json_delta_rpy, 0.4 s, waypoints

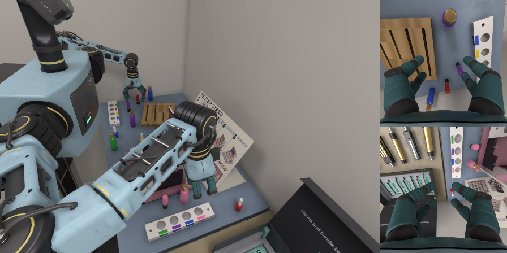R 453 -270 313, 15 3 -99, -20 98 0, 29, tips 19 -23 131, 19 23 131, -19 23 131, -19 -23 131. L 189 479 138, 0 0 -100, -100 4 0, 72, tips 19 44 131, 19 -44 131, -19 -44 131, -19 44 132. Base. Camera 364 -598 767, 12 78 -61, 99 -9 7

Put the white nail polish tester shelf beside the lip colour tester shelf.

{"right": {"position": {"x": -0.1, "y": -0.5, "z": -0.1}, "rotation": {"roll": 0.1, "pitch": -0.1, "yaw": 0.0}, "thumb": {"thumb_x": 0.0, "thumb_y": 0.5, "thumb_z": 0.1}, "index": {"index_x": 0.0, "index_y": 0.3, "index_z": 0.1}, "middle": {"middle_x": 0.0, "middle_y": 0.3, "middle_z": 0.1}, "ring": {"ring_x": 0.0, "ring_y": -0.3, "ring_z": 0.1}}, "left": {"position": {"x": -0.1, "y": -0.4, "z": 0.3}, "grip": 0.65, "thumb": {"thumb_x": 0.0, "thumb_y": 0.1, "thumb_z": 0.0}, "index": {"index_x": 0.0, "index_y": -0.3, "index_z": 0.0}, "middle": {"middle_x": 0.0, "middle_y": -0.3, "middle_z": 0.0}, "ring": {"ring_x": 0.0, "ring_y": 0.3, "ring_z": 0.0}}, "base": {"forward": 0.1, "left": 0.0, "turn_left": 2.3}}
